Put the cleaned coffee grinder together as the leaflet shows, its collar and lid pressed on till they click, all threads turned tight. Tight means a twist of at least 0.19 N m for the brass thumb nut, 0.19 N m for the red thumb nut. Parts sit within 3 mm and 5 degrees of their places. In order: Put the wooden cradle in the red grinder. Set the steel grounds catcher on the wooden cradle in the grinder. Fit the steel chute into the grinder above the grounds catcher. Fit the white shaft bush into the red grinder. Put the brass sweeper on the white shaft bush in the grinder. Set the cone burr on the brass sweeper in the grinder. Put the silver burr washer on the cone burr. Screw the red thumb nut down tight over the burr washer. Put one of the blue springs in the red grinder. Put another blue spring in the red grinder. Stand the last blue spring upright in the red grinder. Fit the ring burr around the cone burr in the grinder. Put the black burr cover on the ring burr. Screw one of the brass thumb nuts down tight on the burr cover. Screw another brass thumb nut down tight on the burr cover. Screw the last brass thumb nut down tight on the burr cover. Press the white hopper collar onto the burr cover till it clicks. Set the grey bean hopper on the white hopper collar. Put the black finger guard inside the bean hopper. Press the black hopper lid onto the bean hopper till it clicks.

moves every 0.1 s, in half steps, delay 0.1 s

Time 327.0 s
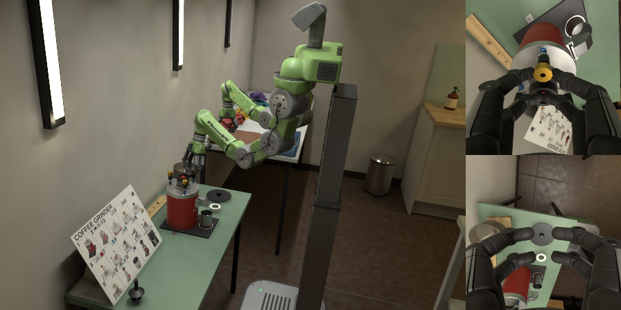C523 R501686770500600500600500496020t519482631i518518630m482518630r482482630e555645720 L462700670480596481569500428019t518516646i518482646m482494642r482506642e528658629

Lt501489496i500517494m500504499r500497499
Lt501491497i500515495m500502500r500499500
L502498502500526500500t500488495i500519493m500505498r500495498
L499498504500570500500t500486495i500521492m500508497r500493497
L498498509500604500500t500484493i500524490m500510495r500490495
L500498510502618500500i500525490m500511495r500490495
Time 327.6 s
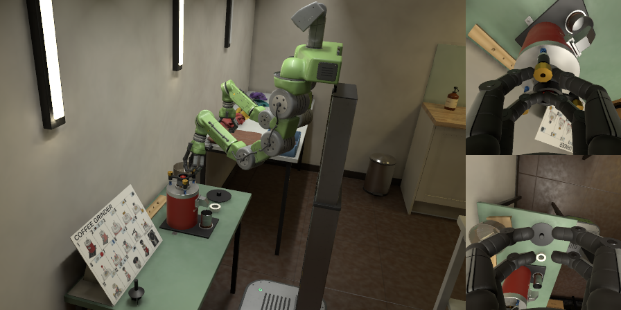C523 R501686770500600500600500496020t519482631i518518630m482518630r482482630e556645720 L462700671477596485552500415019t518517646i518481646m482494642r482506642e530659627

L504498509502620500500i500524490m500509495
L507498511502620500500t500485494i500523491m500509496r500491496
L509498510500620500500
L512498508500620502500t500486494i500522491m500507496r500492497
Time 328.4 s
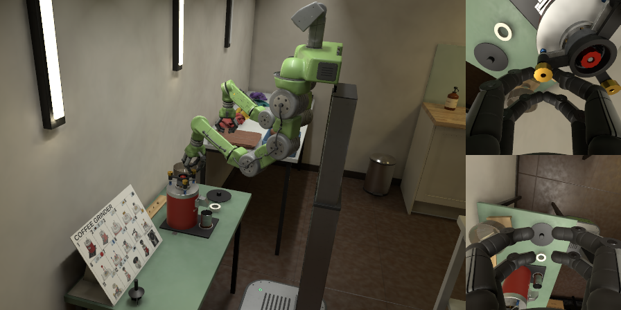C523 R501686770500600500600500496020t519482631i518518630m482518630r482482630e556645720 L463700678489596525409500459019t518517647i518482647m482494642r482506642e531661618

L515498494500618500500
L514498491500618500500
L514498489500620500500i500518493
L511498487500620500500
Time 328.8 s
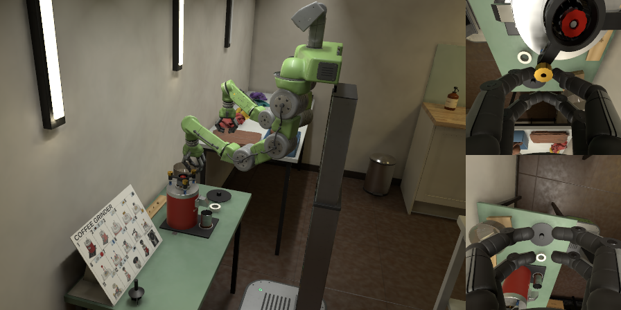C523 R501686770500600500600500496020t519482631i518518630m482518630r482482630e556645720 L467700678511596525409500540019t518517647i518482647m482494643r482506643e524656621

L509498486500618500500t500488495i500516493m500504498r500496498
L507498484500618500500
L504498483500618500500i500516494r500497499
L502498483500618500500t500487495i500517493r500496498
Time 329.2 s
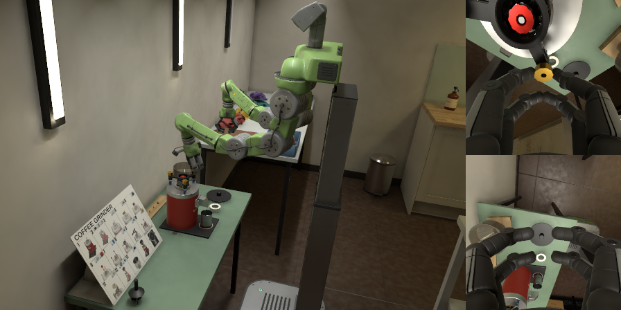C523 R501686770500600500600500496020t519482631i518518630m482518630r482482630e556645720 L469700675526596508470500596019t518517647i518482647m482494643r482506643e517645627

L498498484500618502500t500485494i500519492m500507497r500494497
L496498484500618502500r500493497
L495498485500618500500
L491498488500618500500
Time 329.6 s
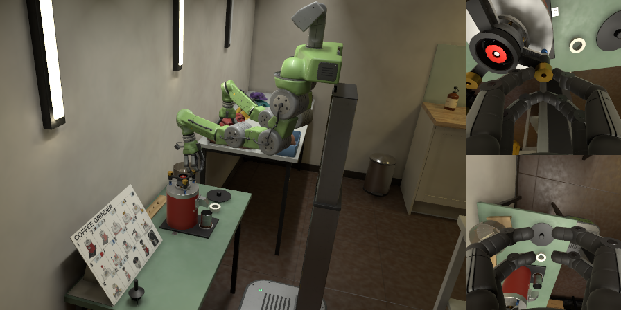C523 R501686770500600500600500496020t519482631i518518630m482518630r482482630e556645720 L469700671523596486552500585019t518517647i518482647m482494643r482506642e515636632

L492498492500594500500t500492497i500510496m500504498r500497498
L497498495500554500500t500501500i500500501m500501500r500500499
Li500499500m500499500r500501500
L502498498502498500500t500502500i500499500m500498500r500501500
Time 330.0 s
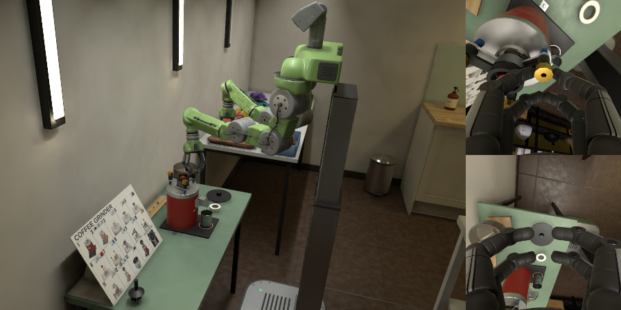C523 R501686770500600500600500496020t519482631i518518630m482518630r482482630e556645720 L467700670510596474593500536020t518518647i518482647m482494643r482507642e518632634

L504498499502466500500t500502500i500498499m500497500r500502500
L509498502500422500500t500503500i500498499m500497500r500503500
L512498506500390500500i500498500
L510500508500380500500i500499500m500496501r500504501
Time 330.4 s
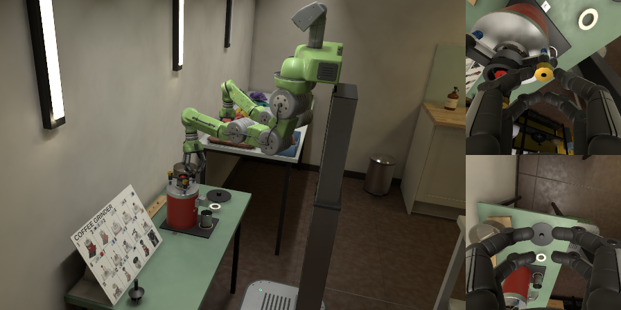C523 R501686770500600500600500496020t519482631i518518630m482518630r482482630e555645720 L468700670516596478582500558025t518521647i518479646m482491643r482509642e517633634

L508500508500378500500t500499499m500493502r500507502
L506498509500378500500t500499500m500491503r500508503
L502498510500378500500m500492503r500507503
L500498510500378500500r500505502
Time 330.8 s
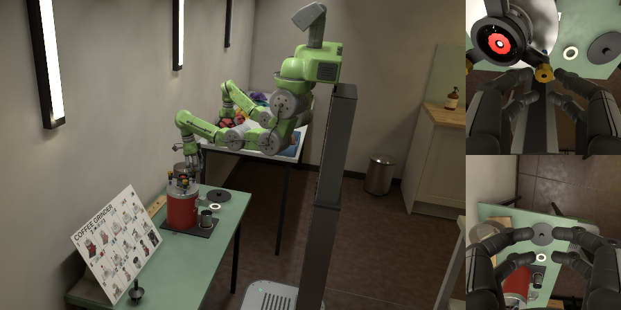C523 R501686770500600500600500496020t519482631i518518630m482518630r482482630e556645720 L469700673527596498508500600027t518521646i518479646m482485645r482515644e516641629

L498500509500378498500m500497501
L494500508500378498500
L491498506500378500500
L490498502500376500500
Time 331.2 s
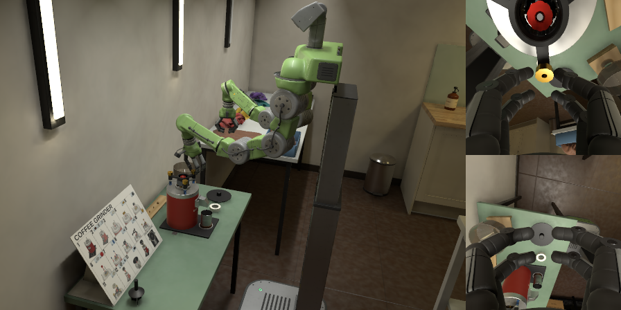C523 R501686770500600500600500496020t519482631i518518630m482518630r482482630e556645720 L468700676519596519428501570027t518521647i518479646m482480647r482520646e520652623

L490498500500376500500
L489500498500378500500r500501500
L489500496500378500500
L490500494500378500500
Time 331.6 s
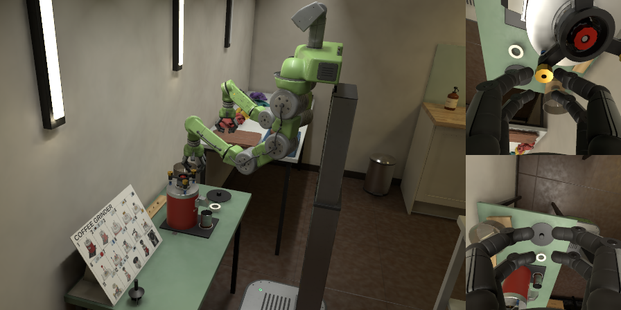C523 R501686770500600500600500496020t519482631i518518630m482518630r482482630e556645720 L465700677497596527401500489027t518521647i518479646m482480647r482520646e529660619

L490498492500376500500
L491500488500376500500
L495500487500378500500
L497498486500378500500
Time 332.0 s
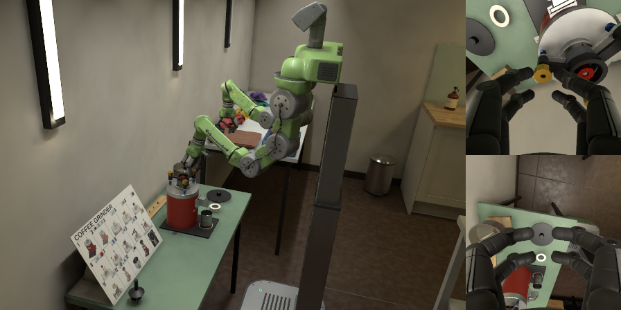C523 R501686770500600500600500496020t519482631i518518630m482518630r482482630e555645720 L462700675478596515445500416027t518521647i518479646m482480647r482521646e533663620

L501498485500376500500
L505498485500378500500
L507500484500378500500
L507500486500378500500
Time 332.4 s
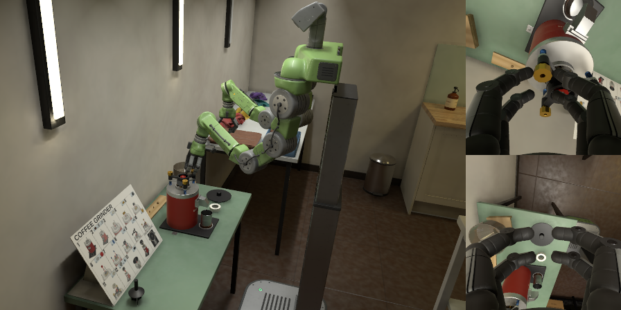C523 R501686770500600500600500496020t519482631i518518630m482518630r482482630e555645720 L462700672474596492530500405027t518521647i518479646m482480647r482521646e531661625

L510498490500378500500i500501500
L512498491500378498500
L511498493500402498500
L507498496500446500500
